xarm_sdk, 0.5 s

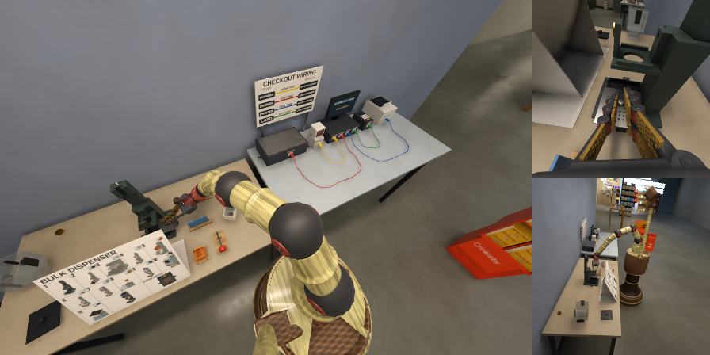R 535 564 823, -17 85 -50, 95 28 15, 12. Base. Camera 48 176 1715, 55 -17 -82, -29 -96 1
arm.set_servo_cartesian([535.1, 564.1, 823.2, 162.9, -58.5, 120.9])
arm.set_gripper_position(77)
base.move(0.0, 0.0, 0.0)

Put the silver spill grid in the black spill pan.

arm.set_servo_cartesian([532.5, 608.4, 818.8, 163.8, -58.2, 120.2])
arm.set_gripper_position(0)
